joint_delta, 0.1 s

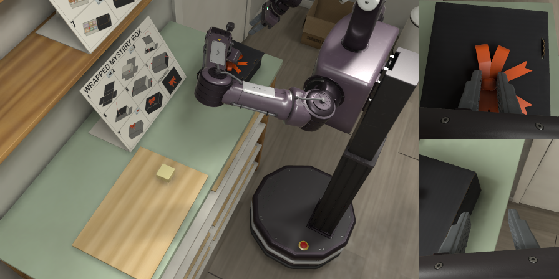R joints 102 84 -101 131 -53 -13 -70, 488 -237 1029, 58 27 -77, 41 -91 -1, 47. L joints 107 28 -112 100 -38 21 -100, 484 -55 1008, -2 -57 -82, -100 3 0, 19. Torso joints 741. Base. Camera -48 1029 2192, 29 -49 -82, -86 -51 0

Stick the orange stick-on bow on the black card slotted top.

L500499500499500501501531 B500500500
